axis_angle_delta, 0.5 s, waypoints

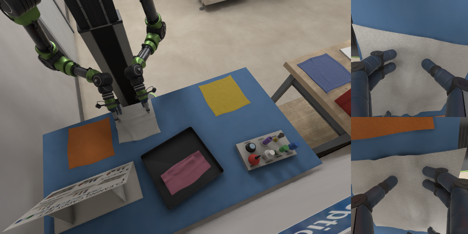R 346 -83 856, 18 0 -98, -98 10 -18, 39, tips 0 -28 145, 12 28 146, -12 28 146. L 352 90 855, 17 -1 -99, 98 4 17, 39, tips 0 28 145, 12 -28 146, -12 -29 146. Base. Camera 923 85 1738, -45 15 -88, 36 93 -3

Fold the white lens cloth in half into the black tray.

right position: 3.0 -0.2 -0.7; rotation: 0.05 0.98 -0.20 10.3; gripper: 3.8; thumb: 0.0 -0.1 0.0; index: 0.0 -0.2 0.0; middle: 0.0 -0.2 0.0
left position: 3.4 -0.1 -0.7; rotation: 0.04 0.98 -0.19 9.5; gripper: 3.8; thumb: 0.0 0.0 0.1; index: 0.0 0.2 0.0; middle: 0.0 0.2 0.0
